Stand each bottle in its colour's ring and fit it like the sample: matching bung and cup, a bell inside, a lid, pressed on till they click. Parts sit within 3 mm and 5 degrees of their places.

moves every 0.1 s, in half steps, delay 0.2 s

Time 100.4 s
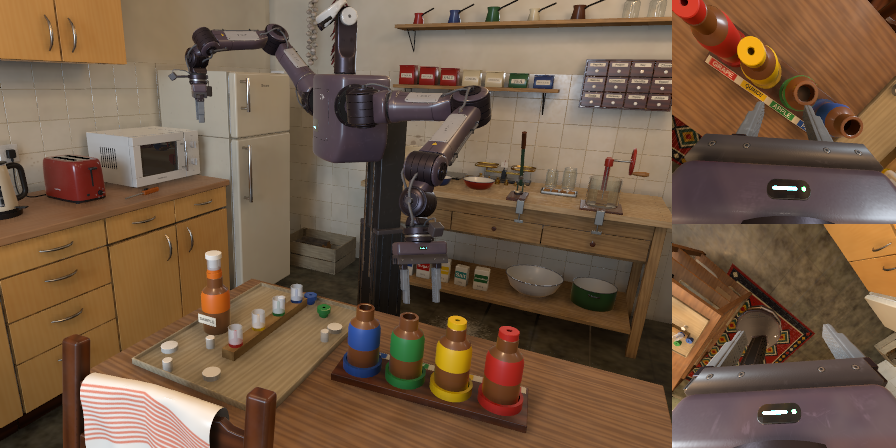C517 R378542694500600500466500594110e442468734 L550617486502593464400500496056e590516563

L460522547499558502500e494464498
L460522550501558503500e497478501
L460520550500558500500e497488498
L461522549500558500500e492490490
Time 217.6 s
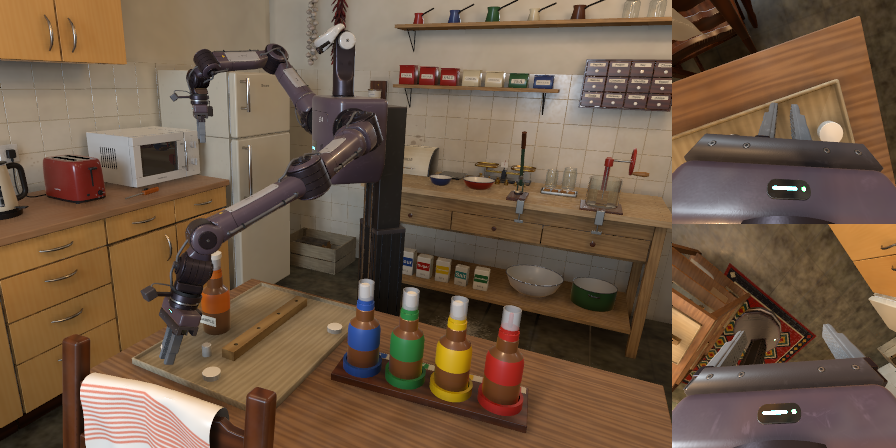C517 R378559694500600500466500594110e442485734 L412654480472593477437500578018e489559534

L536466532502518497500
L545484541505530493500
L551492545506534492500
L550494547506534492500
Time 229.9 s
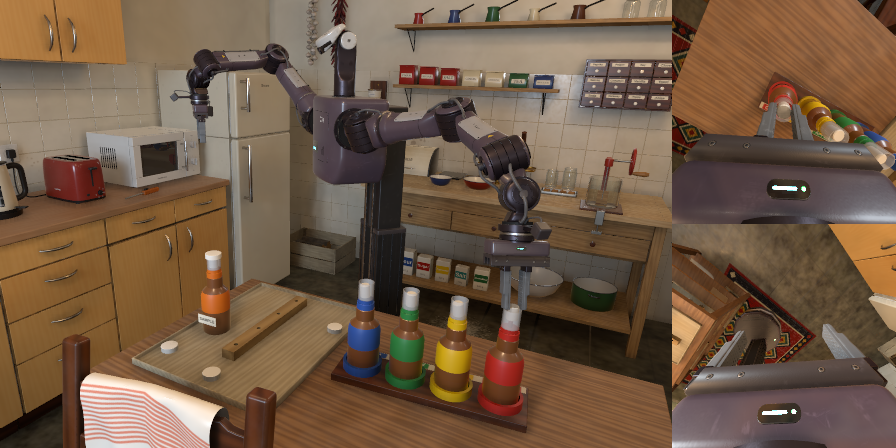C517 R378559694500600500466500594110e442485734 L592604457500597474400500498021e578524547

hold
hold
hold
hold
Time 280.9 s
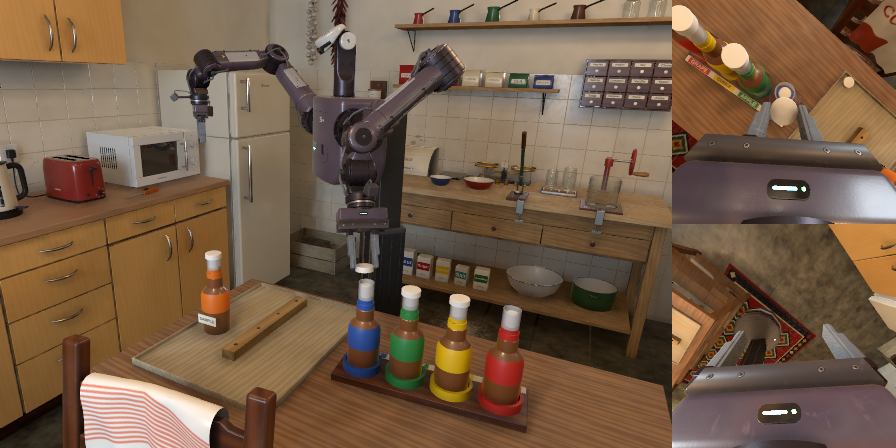C517 R378559694500600500466500594110e442485734 L521601490507588452401500485039e566495553

L504506491
L502506497
L501506498
L501504498
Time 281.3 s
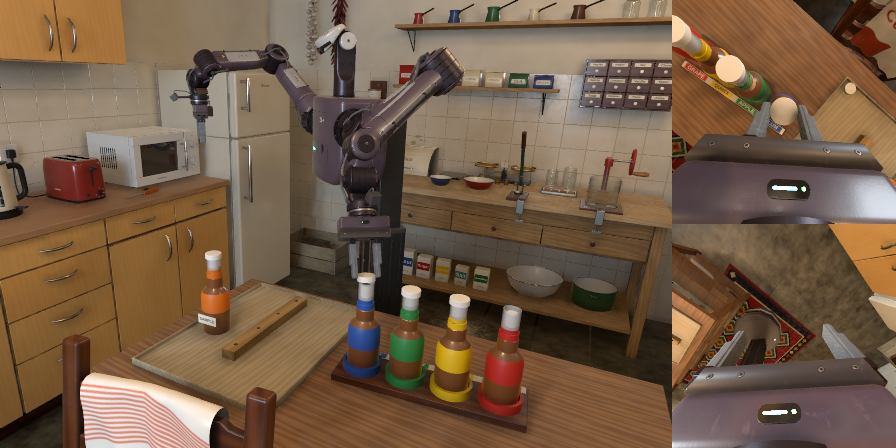C517 R378559694500600500466500594110e442485734 L522603486507588452401500485039e566497551

L502504497
L503504492
L503506495503500502500
L503508499509500504500
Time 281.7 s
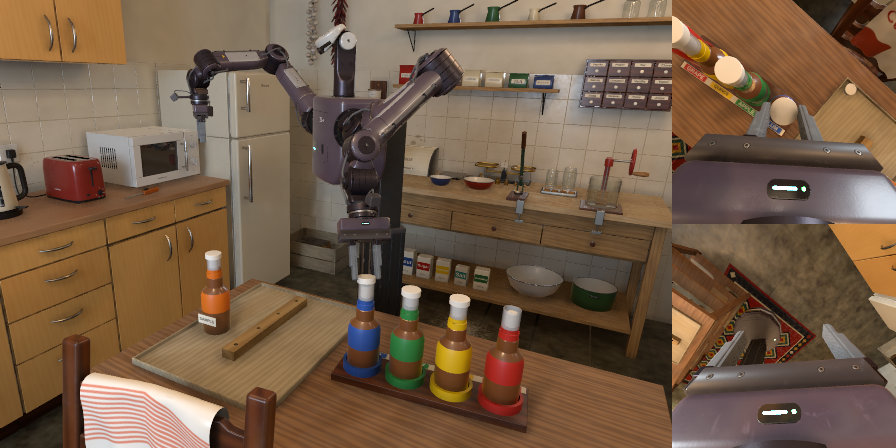C517 R378559694500600500466500594110e442485734 L522604485508587452401501485039e565497550

L502506501513500502500
L501504503513500502500
L501504503
hold
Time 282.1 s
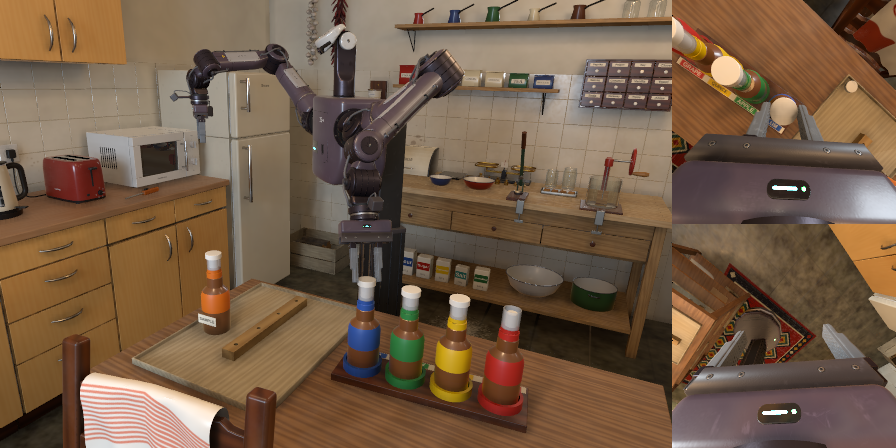C517 R378559694500600500466500594110e442485734 L522605484506591458401500485039e565498550

L501500503500500500500
hold
hold
hold
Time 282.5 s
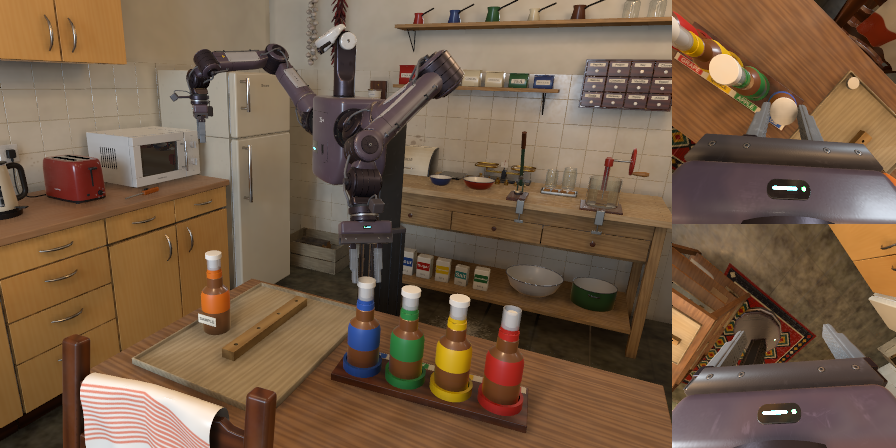C517 R378559694500600500466500594110e442485734 L522605484506592461401500485039e565498550

hold
L501502503
hold
hold
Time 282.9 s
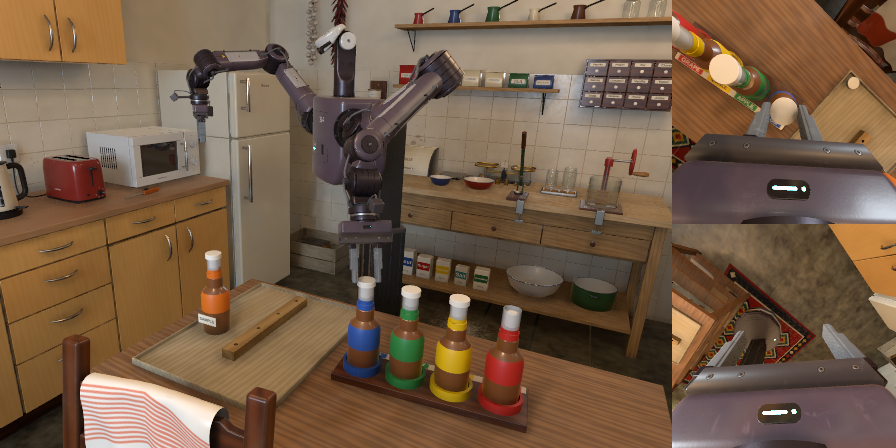C517 R378559694500600500466500594110e442485734 L522605484506592461401500485039e565498550

hold
L501514503504500501500
L501524503507500500500
L501532503
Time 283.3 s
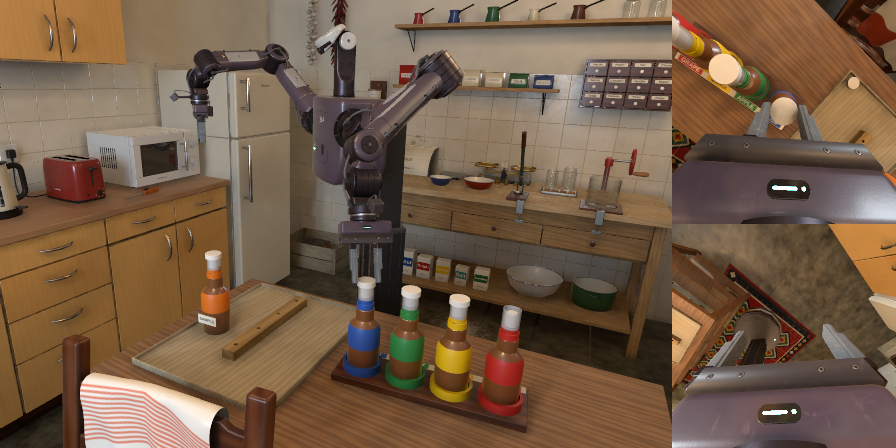C517 R378559694500600500466500594110e442485734 L522605484506592461401500485039e565498549

L501540503504500501500
L501540503
hold
hold
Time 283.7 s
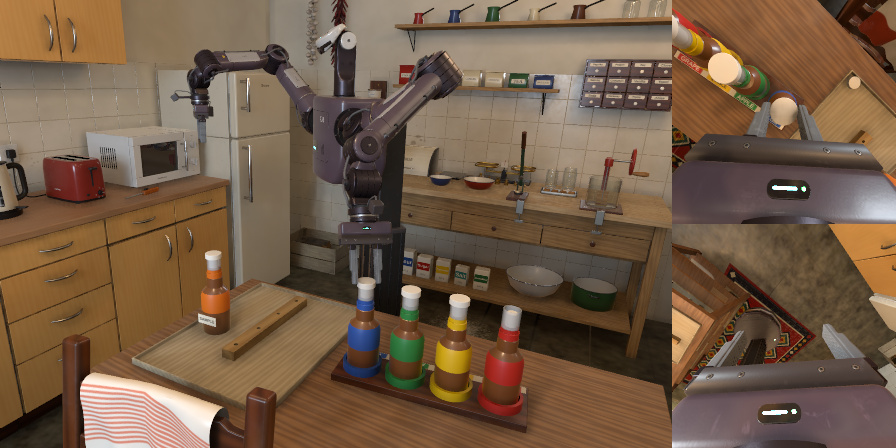C517 R378560695500600500466501594110e442485734 L522606484506592462401500484039e564499548

hold
hold
hold
L501520503
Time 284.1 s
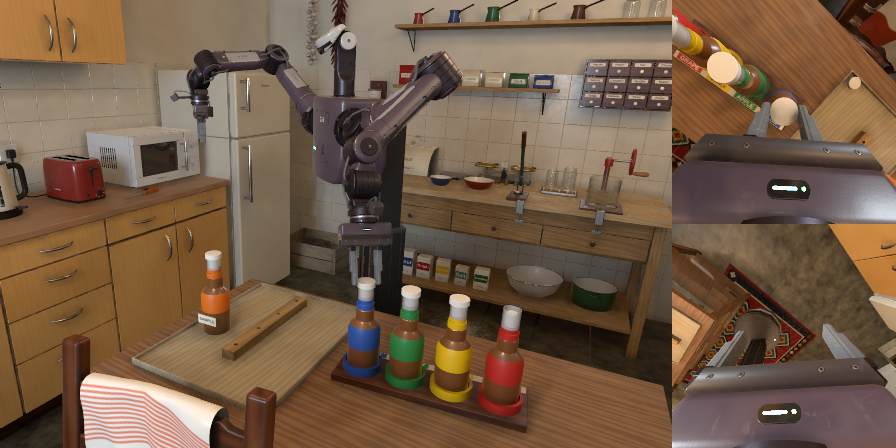C517 R378560695500600500466500594110e442485733 L522606484506592462401500484039e564499548

L501506503507502500518
L501504503
hold
hold
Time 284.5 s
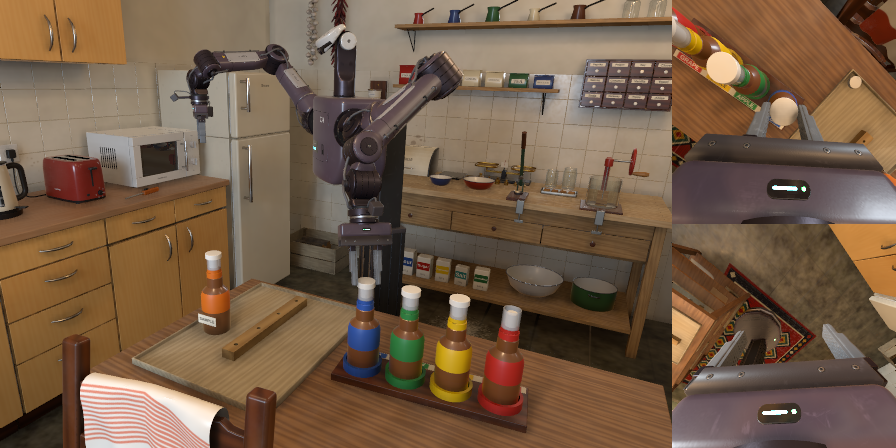C517 R378560694500600500466500594110e442486733 L522606484506593463401500485039e564499548

hold
hold
L502498501
L502490501
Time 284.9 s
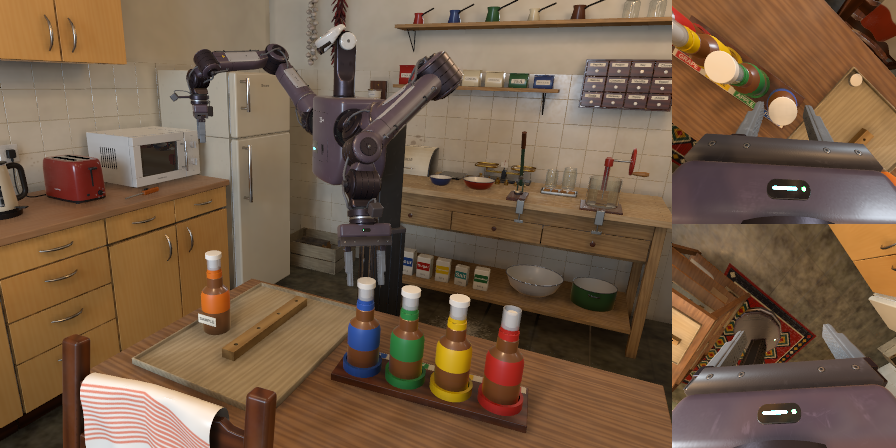C517 R378559694500600500466500594110e442485734 L522607485506593465401500485057e564499548

L501480503
R502502504 L489468505
L474464506
L448474508500506500500
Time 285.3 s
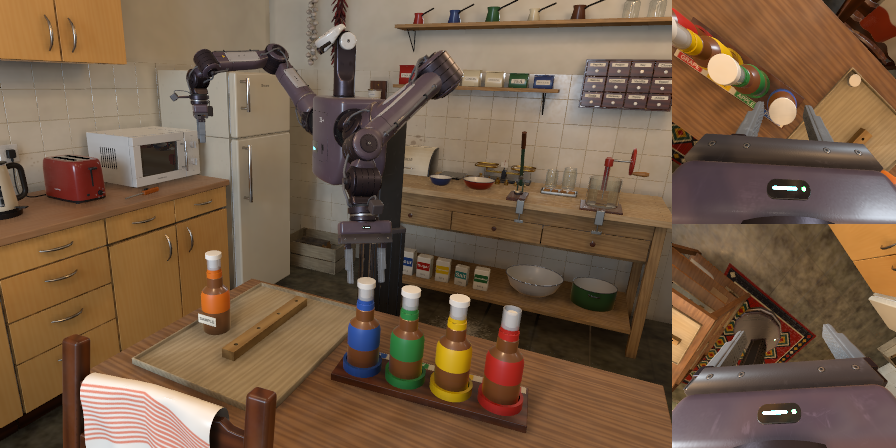C517 R378559694500600500466500594110e442485734 L522604484506593465401500485057e565498549

L427492507502512501494
L414512501504518501500
L412530490504524501500
L421550477504528501500
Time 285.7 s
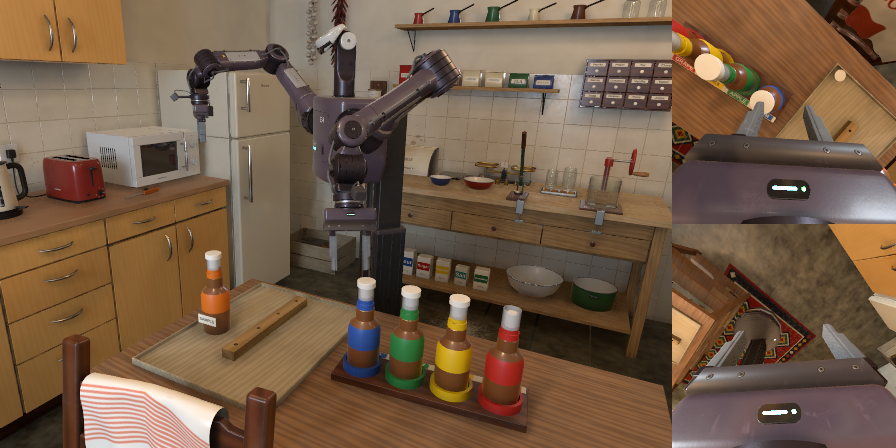C517 R378559694500600500466500594110e442485734 L511599485504594465401500490057e562498547

L436566465503526499500
L445574460502526501500
L446576458502526501500
L446576458503526499500
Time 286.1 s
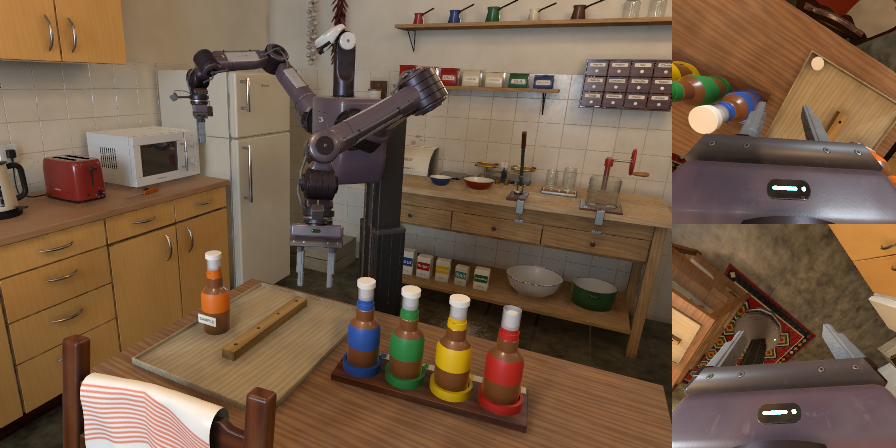C517 R378559694500600500466500594110e442485734 L491611479497595469401501512051e551514532

L448576456503524499500
L452576457502524501500
L455578459503524499500e454654500
L455572464503522499500e435616506
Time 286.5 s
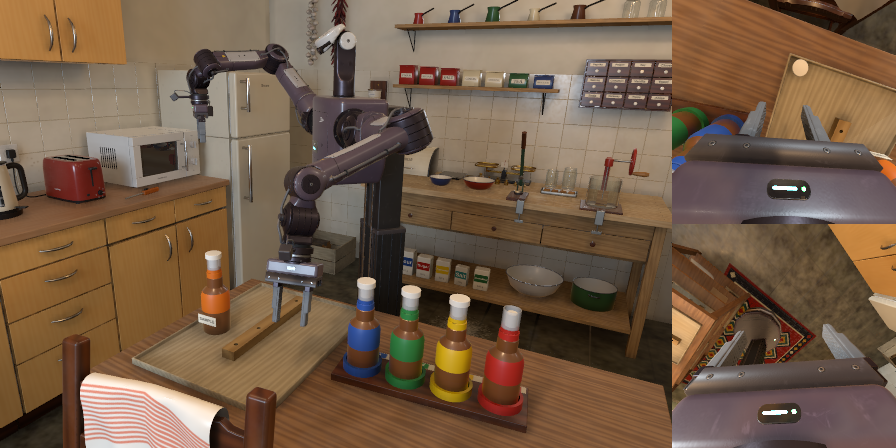C517 R378559694500600500466500594110e442485734 L480626470492596472404500528051e545534525

L453560470500518500500e425580506
L462548474498512499500
L472536478498508499500
L483522486
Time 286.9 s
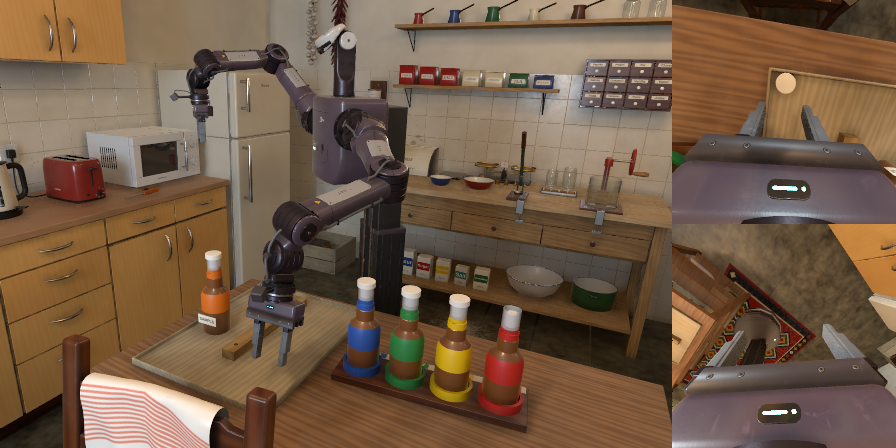C517 R378559694500600500466500594110e442485734 L471642461488597477410499543051e533561526

L493510493
L498504496
hold
hold
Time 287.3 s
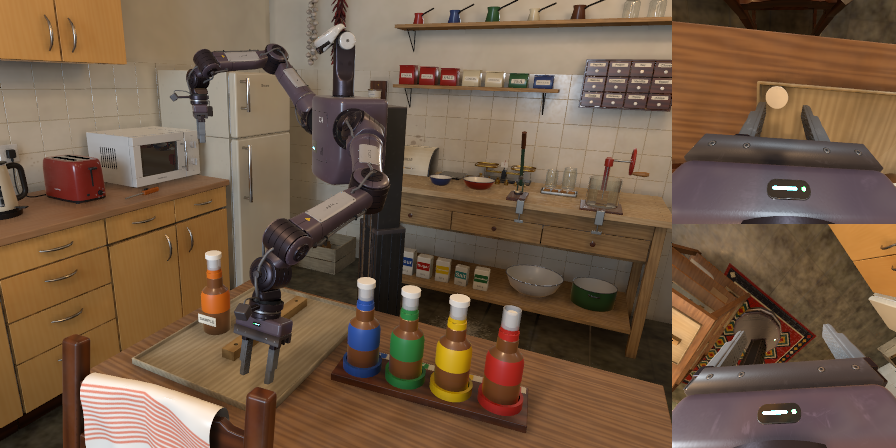C517 R378559694500600500466500594110e442485734 L466648458488597478411500546051e524565527

L501500503
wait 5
L503498502
hold
L502500504
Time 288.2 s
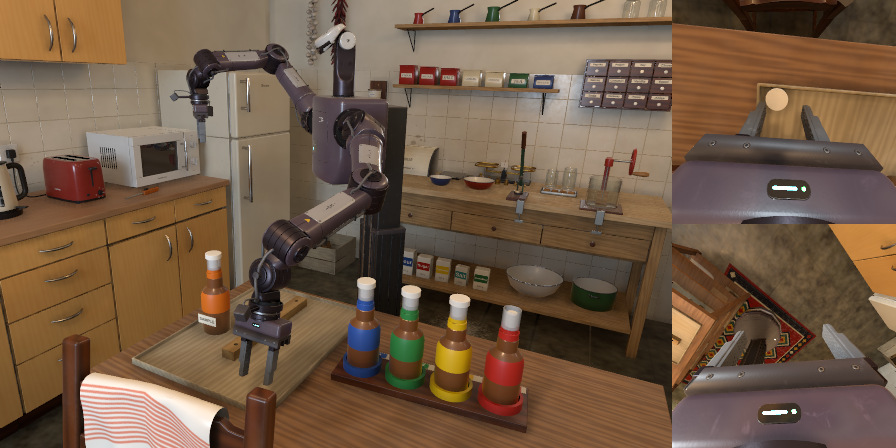C517 R378559694500600500466500594110e442485734 L466648457488597477411500546051e523565527

hold
hold
L501506498500502500500
L502516494500504500500
L502528490499508502500
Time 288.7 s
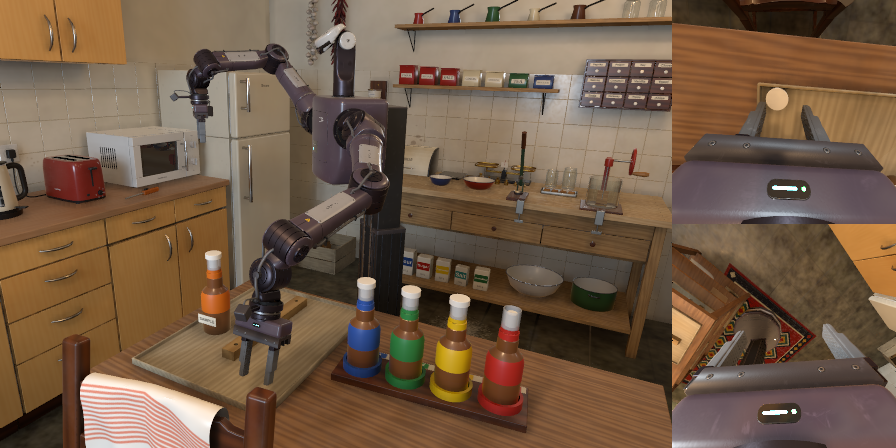C517 R378559694500600500466500594110e442485734 L466648457488597477411500546051e524565527

L501534484499510502500
L501530488500508500500
L500520493500506500500
L502512497
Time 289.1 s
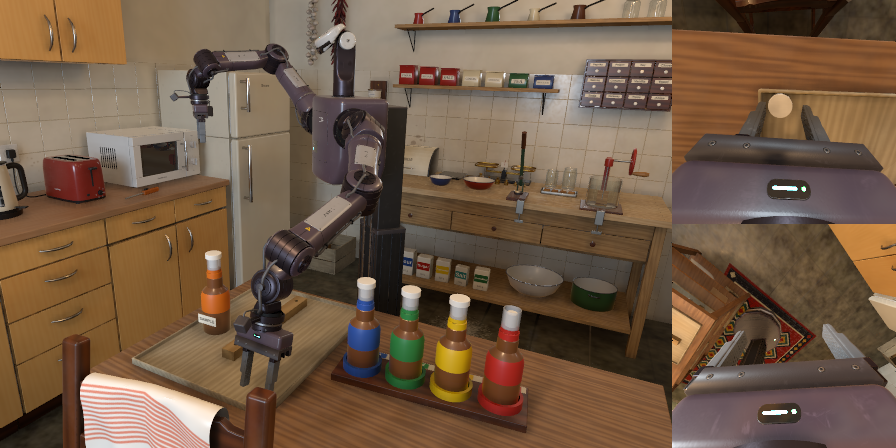C517 R378559694500600500466500594110e442485734 L467654454487597478414500551051e518567528

L502508504
L501504506
L498502506
L496504509
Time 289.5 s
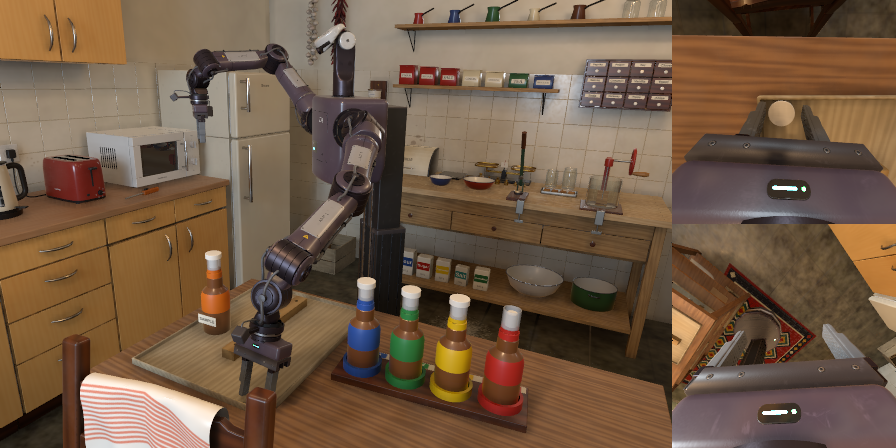C517 R378559694500600500466500594110e442485734 L466658453486597478415500553051e513567529

L495504511500500500500
L495508514
L497510515
L497512515
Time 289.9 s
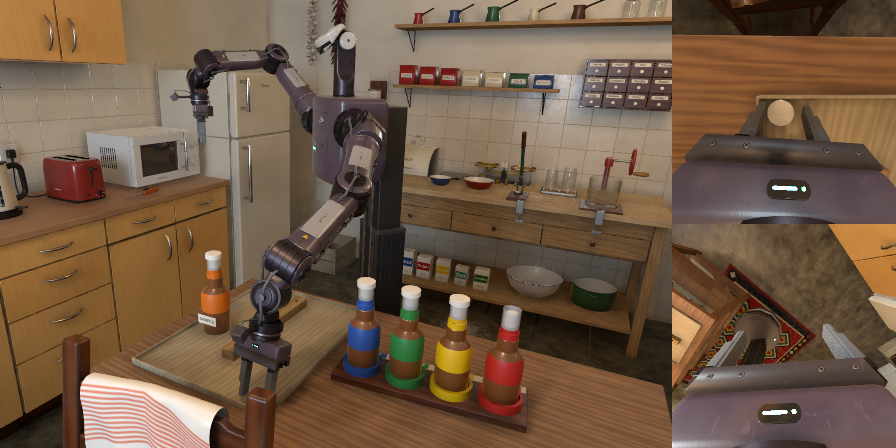C517 R378559694500600500466500594110e442485734 L466658453487597477415501553051e514568529

L497514515503500502479
hold
L497514515
hold
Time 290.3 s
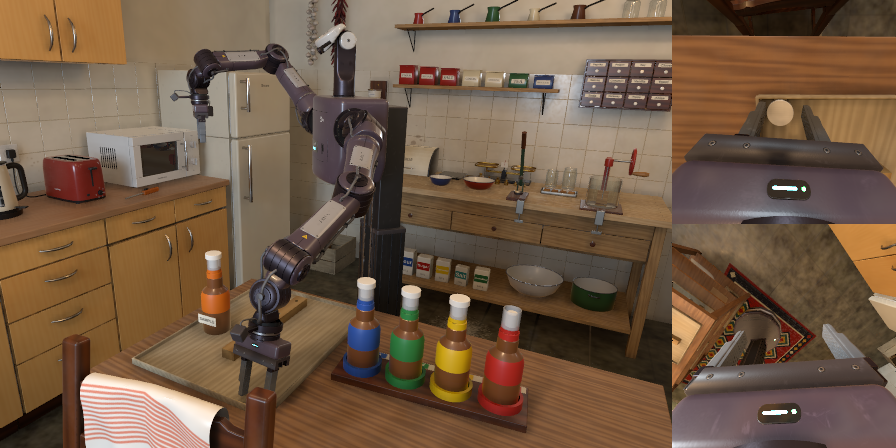C517 R378559694500600500466500594110e442485734 L466658453487596476415502553052e515568529

hold
hold
hold
L504516508504500501492
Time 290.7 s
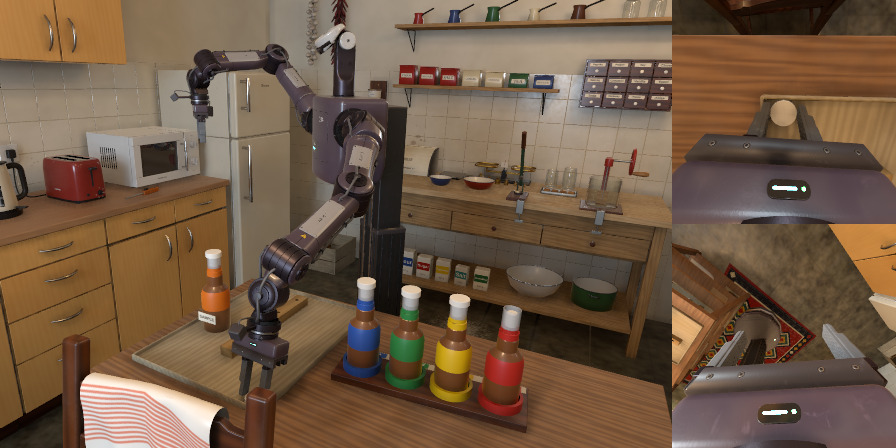C517 R378559695500600500466500594110e442485734 L465658454487596476415501553038e515568529

hold
hold
hold
L506508509
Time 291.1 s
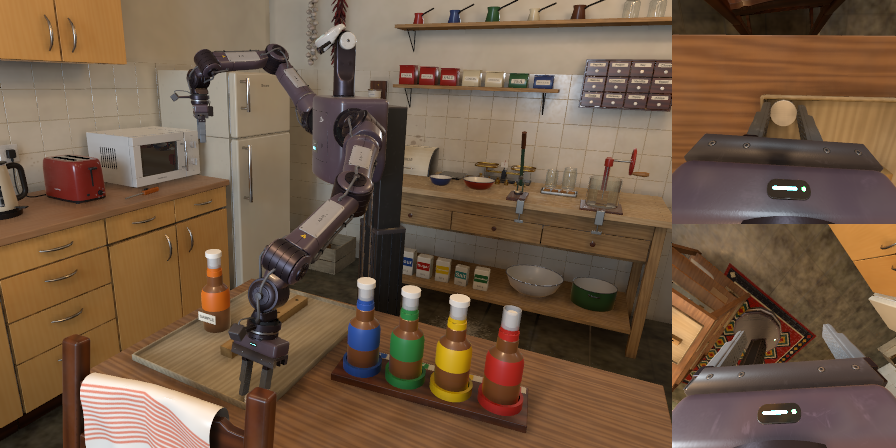C517 R378559694500600500466500594110e442485734 L465658454487596477415501553037e514568529

L506502509
L505498506
L504496505
L500494507
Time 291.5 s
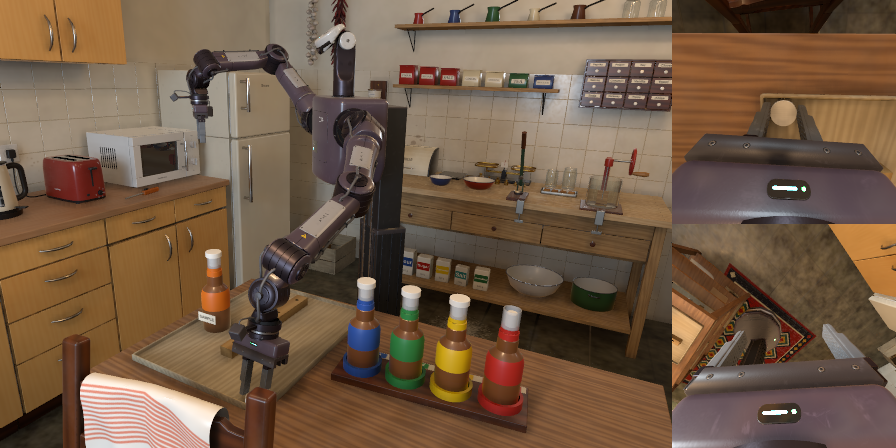C517 R378559694500600500466500594110e442485734 L465658455486597478416500554037e516568529

L496496512
L493498517
L491500520
L492502519
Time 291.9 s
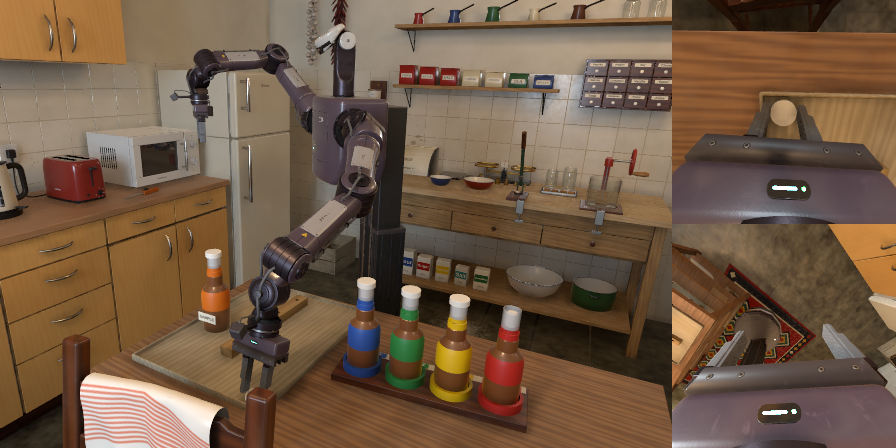C517 R378559694500600500466500594110e442485734 L465657456486597478415500553037e518568528

L495504514
L497504508
L499502504500500500518
hold
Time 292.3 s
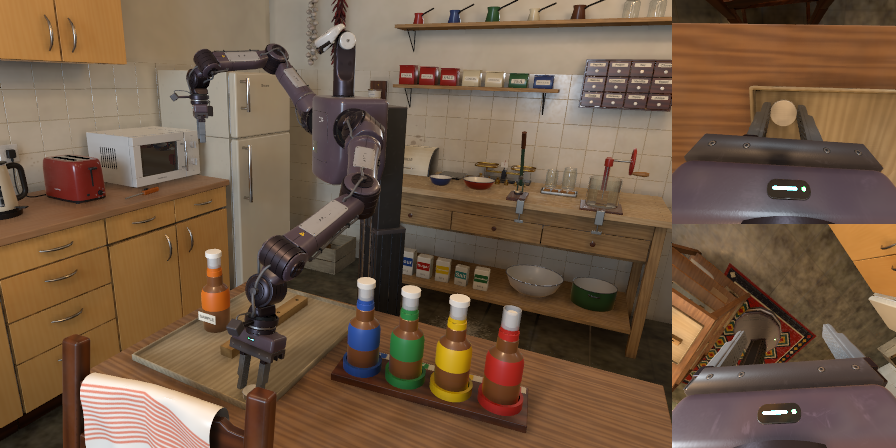C517 R378559694500600500466500594110e442485734 L463657459486597478415500553037e519569529

hold
hold
hold
hold
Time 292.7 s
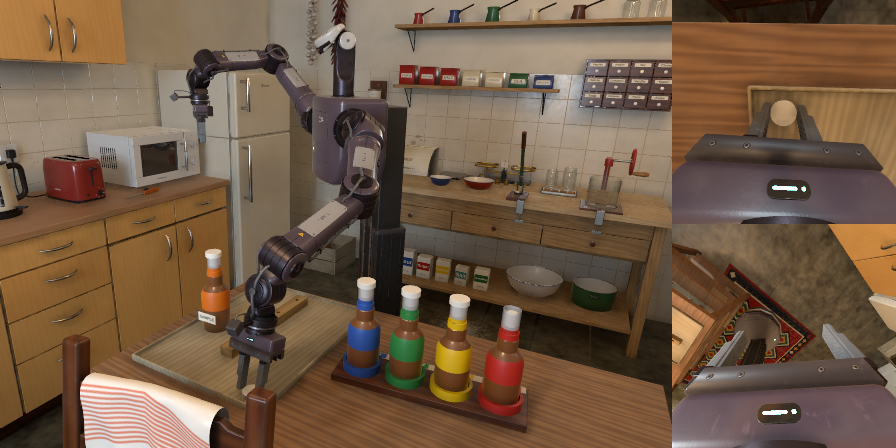C517 R378559694500600500466500594110e442485734 L462658459486597478415500553041e519569529

hold
hold
L503506507
L505510511
L504510508
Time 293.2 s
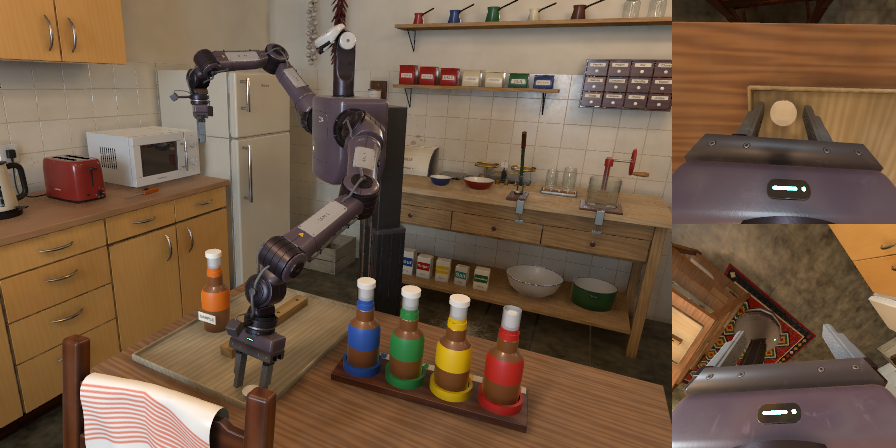C517 R378559694500600500466500594110e442485734 L462658459486597478415500553055e519569529

hold
L502502504
hold
L502500501499500502475
